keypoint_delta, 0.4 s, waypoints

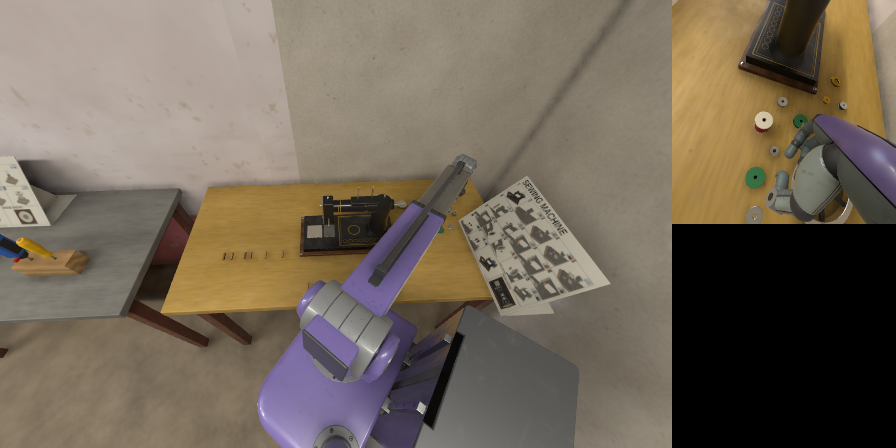R 430 786 639, 39 88 -26, -86 45 24, 5, tips 17 30 102, 18 64 103, 6 35 84, -8 31 76, -18 32 69. Base. Head -55 53. Camera 1669, 0 80 60, 100 0 0

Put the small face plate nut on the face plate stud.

R523526477424538562405518545t500497501i499505502m500501502r500500502l500500502 B500500500
